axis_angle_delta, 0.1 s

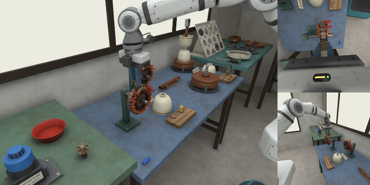R 529 475 985, 3 -8 -100, -98 -21 -1, 17. Base. Camera 9 817 1267, 73 -50 -47, -57 -82 -2

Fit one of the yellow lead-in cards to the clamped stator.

position: 0.0 0.0 -0.4; gripper: 1.4
